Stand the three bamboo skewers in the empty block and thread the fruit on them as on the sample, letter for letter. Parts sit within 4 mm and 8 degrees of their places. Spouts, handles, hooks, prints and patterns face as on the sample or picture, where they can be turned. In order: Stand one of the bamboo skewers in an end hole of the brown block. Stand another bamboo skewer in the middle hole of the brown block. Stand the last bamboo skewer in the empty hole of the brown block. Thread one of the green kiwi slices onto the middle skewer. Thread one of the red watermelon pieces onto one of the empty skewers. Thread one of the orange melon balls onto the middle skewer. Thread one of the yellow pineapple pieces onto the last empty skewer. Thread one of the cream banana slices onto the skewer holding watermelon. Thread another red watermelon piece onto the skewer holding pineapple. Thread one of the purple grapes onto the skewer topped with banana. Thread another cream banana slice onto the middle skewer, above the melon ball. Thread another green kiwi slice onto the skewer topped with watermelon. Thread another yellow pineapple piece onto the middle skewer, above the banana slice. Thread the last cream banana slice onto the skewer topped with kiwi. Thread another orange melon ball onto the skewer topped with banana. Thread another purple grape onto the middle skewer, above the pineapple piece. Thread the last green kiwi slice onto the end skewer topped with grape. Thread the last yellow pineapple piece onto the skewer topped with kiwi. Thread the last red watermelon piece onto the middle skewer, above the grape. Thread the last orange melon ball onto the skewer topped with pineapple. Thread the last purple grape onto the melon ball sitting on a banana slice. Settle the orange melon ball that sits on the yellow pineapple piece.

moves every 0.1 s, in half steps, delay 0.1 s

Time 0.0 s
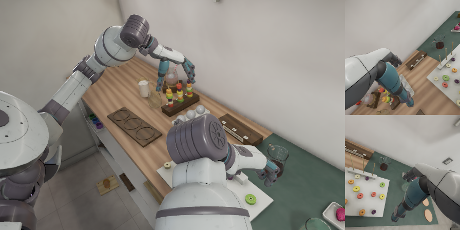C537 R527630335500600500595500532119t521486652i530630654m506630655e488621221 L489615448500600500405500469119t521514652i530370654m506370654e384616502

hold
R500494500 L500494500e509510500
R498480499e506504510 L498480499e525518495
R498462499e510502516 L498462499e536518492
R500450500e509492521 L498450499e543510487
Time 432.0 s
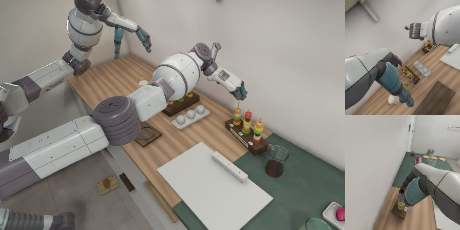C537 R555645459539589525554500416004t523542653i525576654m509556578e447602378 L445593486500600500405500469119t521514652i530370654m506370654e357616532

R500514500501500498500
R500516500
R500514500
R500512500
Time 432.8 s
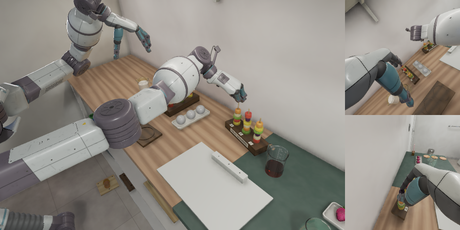C537 R555648458540588525554499416003t524542653i525576654m509556578e448604376 L444592486500600500405500469119t522514652i530370654m506370654e357616532

R502512501
R500514500t500522492
R500514500
R501516503
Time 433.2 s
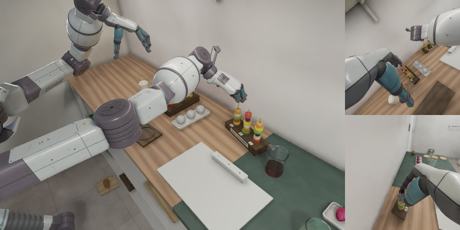C537 R555648458540588525554499416003t524542653i525576654m509556578e448604376 L444592486500600500405500469119t521514652i530370654m506370654e357616532

R501516503
hold
hold
hold
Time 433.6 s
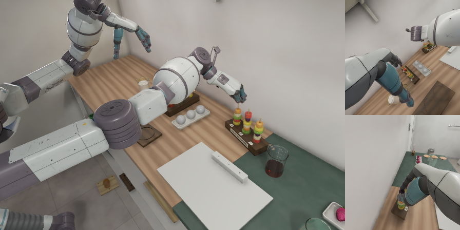C537 R555648458540588525554499416003t524542653i525576654m509556578e448604376 L444592486500600500405500469119t522514652i530370654m506370654e357616532

hold
R502512501
R502514501
R499514502
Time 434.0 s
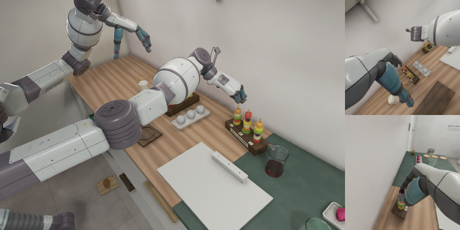C537 R555649458540588525554500416003t524542653i525576654m509556578e448604376 L444592486500600500405500469119t522514652i530370654m506370654e357616532

R499514502
hold
R502512501
hold
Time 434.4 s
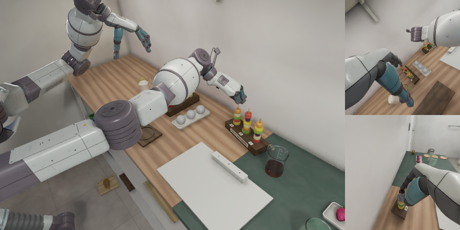C537 R555650458540588525554499416003t524542653i525576654m509556578e448605376 L444592486500600500405500469119t521514652i530370654m506370654e357616532

hold
R501504503499500502500t499517495i502482494
R501500503t500506498i501494498
R501498503t500499500i500501500
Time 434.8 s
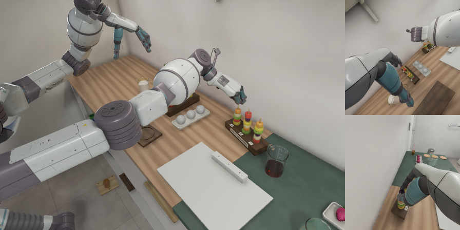C537 R555650458540588525554500416004t524542653i525576654m509556578e448605377 L444593486500600500405500469119t522514652i530370654m506370654e357616532

R500496500
R500496500
R500494500t500499500i500500499
R499480502t501498500i500502500
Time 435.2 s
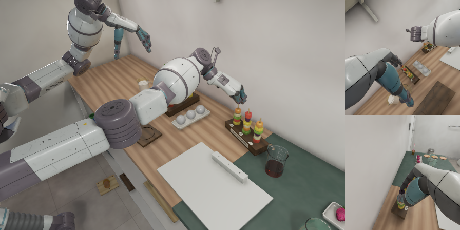C537 R555649458539589525554500416007t524540653i525578655m509556578e447604377 L445593486500600500405500469119t521514652i530370654m506370654e357616532

R498468504t501497500
R499472502t500497500m500500502
Rt498497500i499501500m500499507
Rm500498509
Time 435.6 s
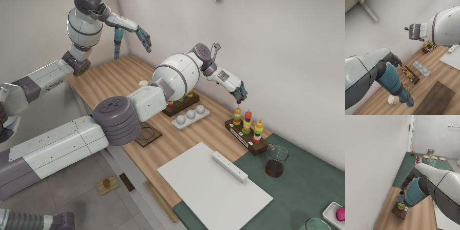C537 R555645459539589525554500416010t524537653i525580655m509556578e447602378 L445593486500600500405500469119t521514652i530370654m506370654e357616532

R500502500t498498500i499501500m500498509
Ri499501500m499500507
Rt499501500i499500500m499501506
R502498496t499505500i500496500
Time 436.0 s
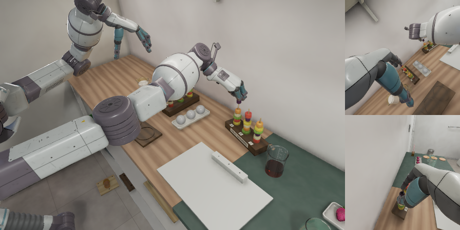C537 R555645459539589525554500416012t522535653i524581655m509553589e447602378 L445593486500600500405500469119t522514652i530370654m506370654e357616532

R505498494t499508500i500492500
R505498494t499504500i500495500
Rt501506499i501494499m500500499
Rt500499500i500499500m501500500
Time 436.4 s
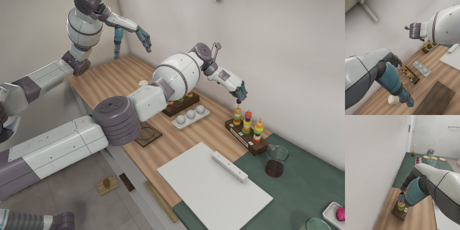C537 R555644458539589525554500416003t521541653i524575655m508555593e447602377 L445593486500600500405500469119t522514652i530370654m506370654e357616532

Rt500502500i500497500
R500504500t500502501i500498501m500500501
R500510500
R500516500t500507498i501493498m500500499
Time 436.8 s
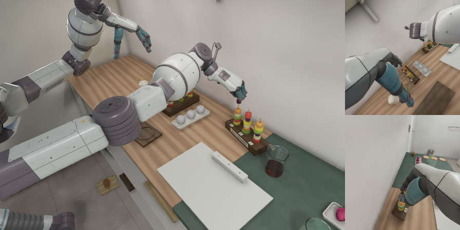C537 R555644458539589525554500416000t522543653i524572655m509555593e447602377 L445593486500600500405500469119t522514652i530370654m506370654e357616532

R500518500t501517495i503483494m500499496
R500518500t499500500i500501500m500499500
R500524500t499497501m500500501
R502530501t499499500i500499500m500500501
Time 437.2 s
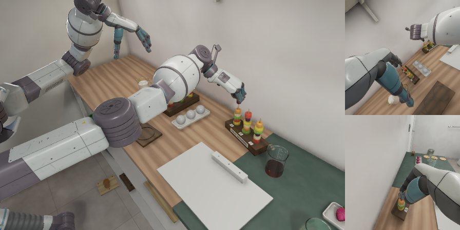C537 R555646458540588525554499416000t523549652i525567654m509554591e447603377 L444592486500600500405500469119t521514652i530370654m506370654e357616532

R502532501t499505498i501494498m500500496
hold
Rm500500496
R504516502t498504499m500500496
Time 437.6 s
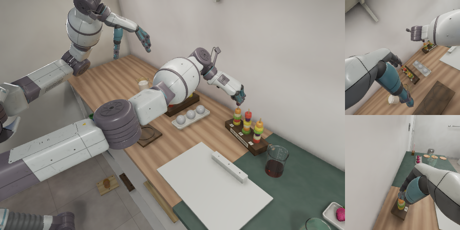C537 R555649458540588525554499416000t524549652i525568654m509554589e448604376 L444592486500600500405500469119t521514652i530370654m506370654e357617532

Rt498505499i500494498m500500496
R502514501
Ri501494498m500500496
hold
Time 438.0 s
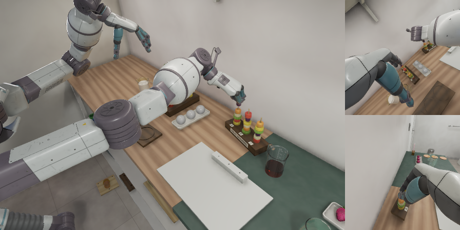C537 R555649458540588525554499416000t524549652i525568654m509554585e448605377 L444592486500600500405500469119t522514652i530370654m506370654e357616532

R502512501t499503499i501496499
R502506501t500501500i500499500m500500501
R502500501t500499500i499500500m500500503
R502494501i500501500
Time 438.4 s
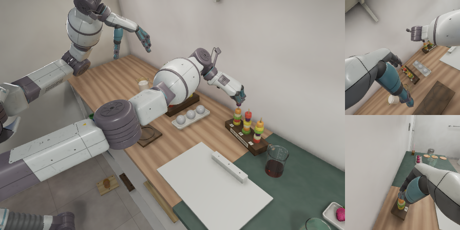C537 R555649458540588525554499416000t524549652i525568654m509554582e448604376 L444592486500600500405500469119t521514652i530370654m506370654e357616532

R500492500m500500501
R499492502
Rt500499500i500501500m500500502
Rt499497501i499502501m500500505
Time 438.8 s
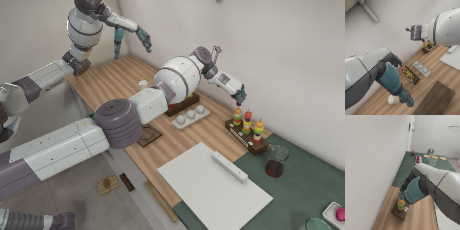C537 R555648458539589525554500416000t524548652i525568654m509554584e447604377 L445593486500600500405500469119t522514652i530370654m506370654e357616532

Rt498497501i499503501m500500506
Rt498497501m500500506
hold
Ri500501500
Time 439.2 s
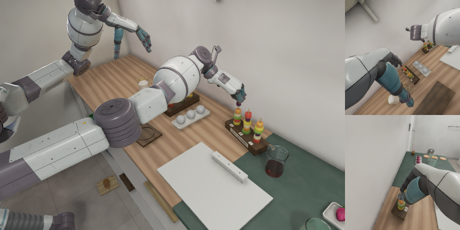C537 R555648458539589525554500416000t522545653i524571655m509554590e447603377 L445593486500600500405500469119t521514652i530370654m506370654e357616532

R498504499m500501501
R498508499
R501512498
R500516500
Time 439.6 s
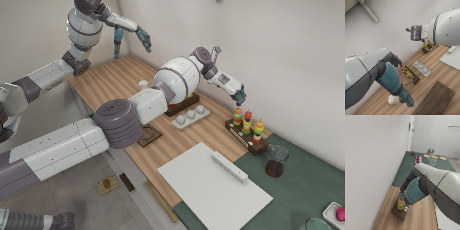C537 R555649458539589525554500416000t522545653i524572655m509554593e448604377 L445593486500600500405500469119t521514652i530370654m506370654e357616532

R500518500
R500522500t499499500
R502528501
R502530501
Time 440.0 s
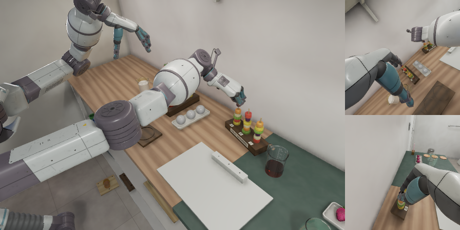C537 R555651457540588525554499416002t522542654i524574655m509555593e448605376 L444592486500600500405500469119t521514652i530370654m506370654e357616532

R502526501t499503499
R500520500t499505499i500496499
R499510502t499506499i500495499
Ri500494499
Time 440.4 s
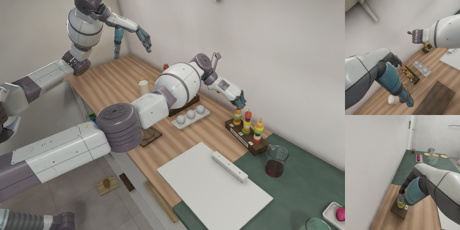C537 R555655457539589525554500416005t521540654i524576656m509555593e448607376 L445593486500600500405500469119t521514652i530370654m506370654e357616532

Rt500507498
Rt500508498i501493498
Rt500507498
R500502500t500503498i500497497
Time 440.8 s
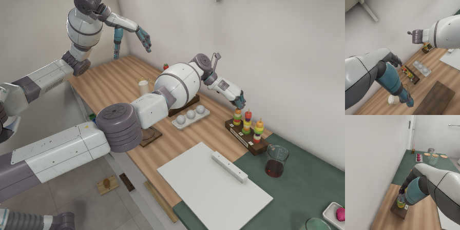C537 R555655458539589525554499416004t521541654i523576656m509555593e448607376 L445593486500600500405500469119t522514652i530370654m506370654e357616532

R498500499t500499498i500501497
Rt501497498i500503497
R500498500t501496498i500504498
Rt501496500i499504500
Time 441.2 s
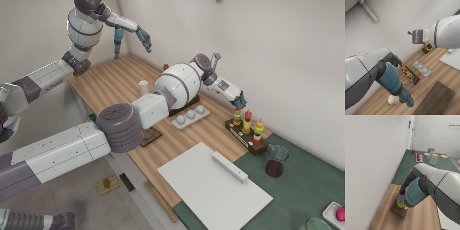C537 R555655457539589525554500416007t521538652i524578653m509555593e448607376 L445593486500600500405500469119t522514652i530370654m506370654e357616532

R500496500t500498500i499506501
R500490500t500507499i500497500m500500498
R500482500t500499501i499504501m500499500
R499476502i500501501
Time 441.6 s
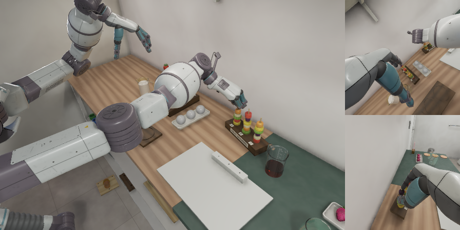C537 R555654458539589525554500416008t521539651i523580653m509555592e448607376 L445593486500600500405500469119t521514652i530370654m506370654e357616532

R498474504t500501500i500499500m500500501
R498478504t501513497i502488497m500500497
R499484502t500498501i500501501m500501500
Rt500500501i500501501
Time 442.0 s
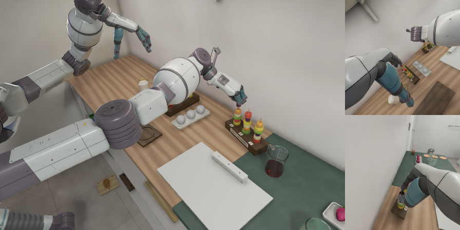C537 R554649458539589525554500416002t522543651i524576652m509554591e448604376 L445593486500600500405500469119t521514652i530370654m506370654e357616532

Rt500491502i499506502m500500502
Rt500495501
hold
Rt500502500i500500501
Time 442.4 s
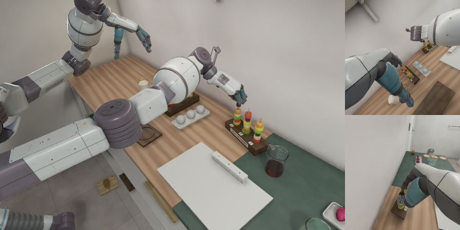C537 R555649458539589525554500416012t522535653i523581655m509554593e448604376 L445593486500600500405500469119t521514652i530370654m506370654e357616532

R503500499t500506500i500496500
R504502497
Rt500505500i501494500
Rt500504500i501495500
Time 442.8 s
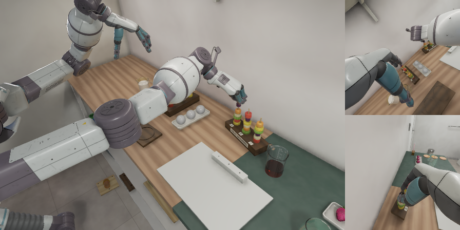C537 R555649458539589525554500416006t522540653i523578655m509554593e447604377 L445593486500600500405500469119t521514652i530370654m506370654e357616532

Rt500504500
Rt499504500i500495500
Rt500506498i500494498m500500499
Rt500501500i500499500m499500500
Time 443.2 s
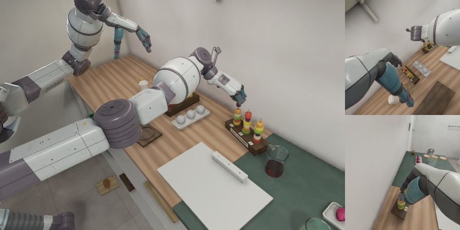C537 R555649458539589525554500416000t521545653i524573655m509554593e448604376 L445593486500600500405500469119t521514652i530370654m506370654e357616532

R500502500t500501500i500499500
R500506500t501508498i502492498m500500498
R500510500t500499500i500501500m501500500
R501514498t500502499i500498499
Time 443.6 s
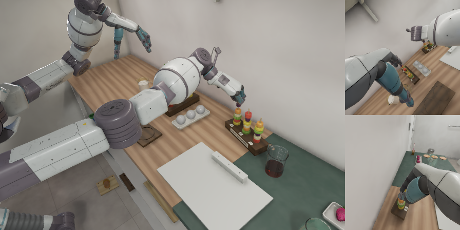C537 R555650458539589525554500416000t522548652i525569654m508554592e448604376 L445593486500600500405500469119t521514652i530370654m506370654e357616532

R500518500t499497501i499502501
R500520500t500502500i500498500
R502524501t500508498i501492498m500500497
R502528501t500515495i502486495m500499496
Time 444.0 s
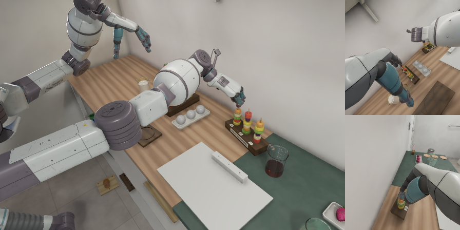C537 R555651457540588525554499416000t523547653i525570655m509554592e448605376 L444592486500600500405500469119t521514652i530370654m506370654e357616532

Rt500512496i502489496
Rt499509497i501492497m500500496
Rt499506498i501494498m500500496
R504516502i501495498m500500496
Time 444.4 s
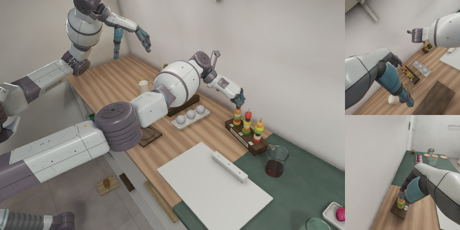C537 R555653457540588525554499416000t524549652i525569654m509554587e448606376 L444592485500600500405500469119t522514652i530370654m506370654e357617532

Rt499505499i501495499m500500496
R504516502m500500496
R504518502t499506498i501494498m500500496
R502522501t498505498i500495498m500501497
